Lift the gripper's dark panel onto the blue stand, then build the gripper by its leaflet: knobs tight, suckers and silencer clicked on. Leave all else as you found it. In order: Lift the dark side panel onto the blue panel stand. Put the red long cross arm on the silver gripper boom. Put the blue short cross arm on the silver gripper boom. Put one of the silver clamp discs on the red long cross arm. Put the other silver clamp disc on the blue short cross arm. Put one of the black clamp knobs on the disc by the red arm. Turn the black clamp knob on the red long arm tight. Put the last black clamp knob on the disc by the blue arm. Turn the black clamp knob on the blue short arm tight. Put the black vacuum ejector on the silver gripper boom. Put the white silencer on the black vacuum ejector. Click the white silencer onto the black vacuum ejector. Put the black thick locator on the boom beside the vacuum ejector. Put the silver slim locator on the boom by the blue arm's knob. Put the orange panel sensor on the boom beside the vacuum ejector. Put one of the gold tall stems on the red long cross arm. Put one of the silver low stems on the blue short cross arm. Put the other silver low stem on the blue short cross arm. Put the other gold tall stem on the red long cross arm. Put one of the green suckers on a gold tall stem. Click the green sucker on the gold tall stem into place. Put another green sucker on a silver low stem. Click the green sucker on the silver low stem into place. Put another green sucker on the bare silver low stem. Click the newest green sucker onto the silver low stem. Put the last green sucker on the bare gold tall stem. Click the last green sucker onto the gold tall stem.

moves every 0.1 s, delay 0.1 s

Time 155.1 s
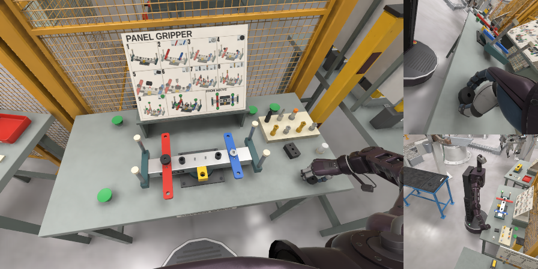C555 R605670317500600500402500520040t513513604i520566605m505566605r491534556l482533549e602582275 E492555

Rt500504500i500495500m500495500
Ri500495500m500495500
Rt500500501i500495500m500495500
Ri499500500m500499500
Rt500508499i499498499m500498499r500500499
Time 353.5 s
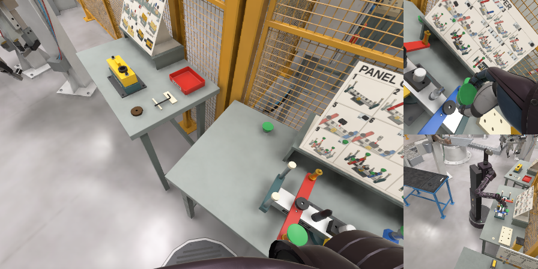C555 R627623253500600500549500587037t512511604i520561605m505561605r491536547l481535543e574588182 E492555

hold
hold
hold
R489491514500494500500e504508508
R482485526500488500500e511509513
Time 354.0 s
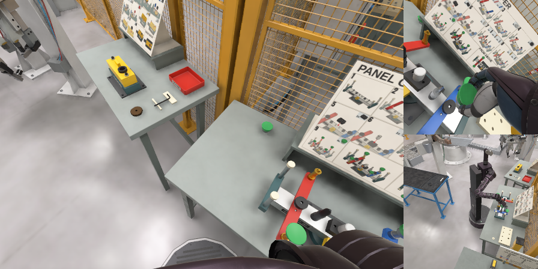C555 R627623254500600500548500588037t512511604i520561605m505561605r491536547l481535543e573588183 E492555

R477486536500484500500e517507515
R476492538499483500500
R474496539500482500500
R474497539500482500500
R473498540500482500500e526495519
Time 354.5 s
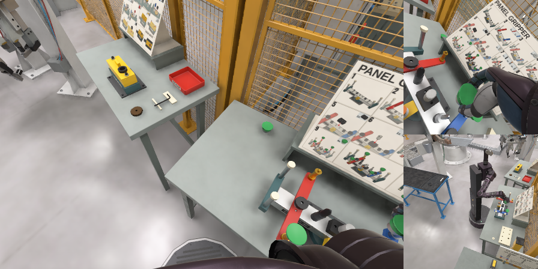C555 R616619271500600500523500597037t512511604i520561605m505561605r491536547l481535543e580591190 E492555

R473500540500482500500t501510499e527495522
R474504539500482500500t501511499i499494499m500495498
R476508536501484501500t501512499i499493499
R484506523500489500500
R493502510
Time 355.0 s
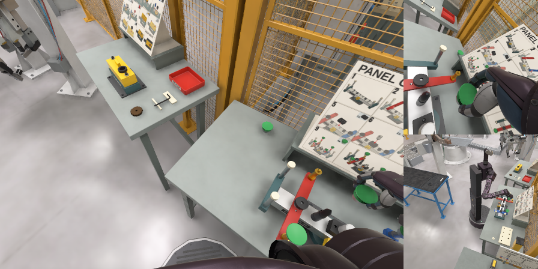C555 R604620289500600500494500600037t512512604i520561605m505561605r491536547l481535543e592590201 E492555

hold
Rt501508499i499495499m500497499
hold
R499500501
hold
R499500502
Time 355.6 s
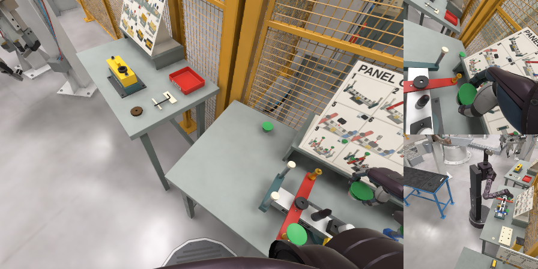C555 R603620290501600500492500600037t512511604i520561605m505561605r491536547l481535543e594590203 E492555

hold
R499500501
hold
hold
B499500496
B498502485
